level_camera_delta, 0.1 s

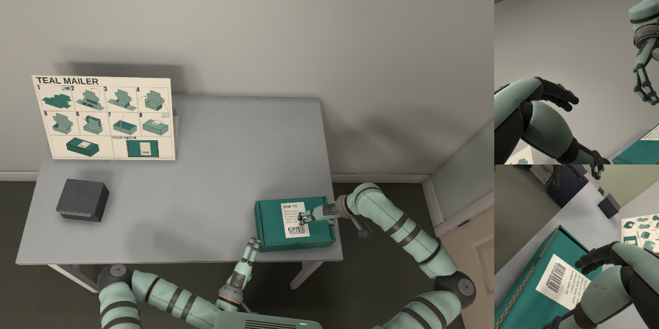R 285 1060 381, -1 100 0, -100 -1 8, 78, tips 13 -6 104, 18 85 105, 4 85 105. L 94 1035 281, 39 48 79, -8 87 -49, 75, tips 13 4 105, 18 -83 105, 3 -83 105. Base. Camera 1974, 6 88 48, 100 -7 0

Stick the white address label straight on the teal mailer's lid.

R541483508500500500498t500500500i500498501m500499500 L500501501500500500499t500500500i500500501m500500500 B500500500
